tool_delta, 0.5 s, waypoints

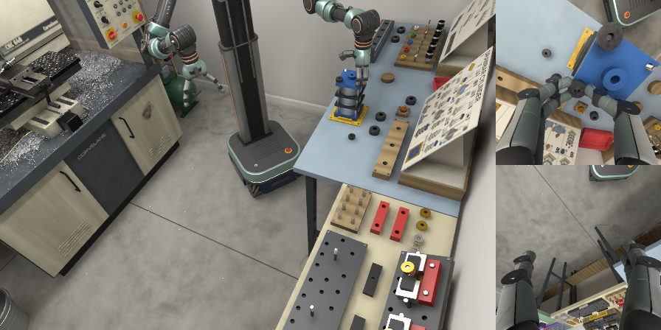R -291 769 1076, 7 99 -10, 91 -2 42, 126, tips 0 -75 146, 12 74 147, -12 74 147. L 314 822 1119, 0 100 0, 6 0 100, 17, tips 0 17 144, 12 -17 146, -12 -16 146. Base. Camera 1866, -11 74 66, 99 15 0

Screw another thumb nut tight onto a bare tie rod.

R501500500501500500500 L500501500499500558485t500470483i500525489m500525489 B500500500
